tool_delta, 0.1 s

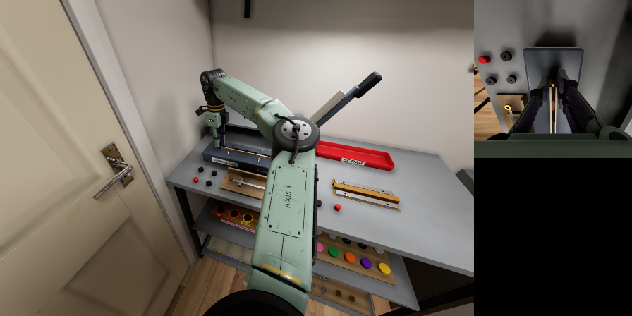R -79 421 609, -1 100 0, 34 1 94, 15. Base. Head 13 40. Camera 507, 0 64 77, 100 0 0

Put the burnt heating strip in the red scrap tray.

R500500491500500500495
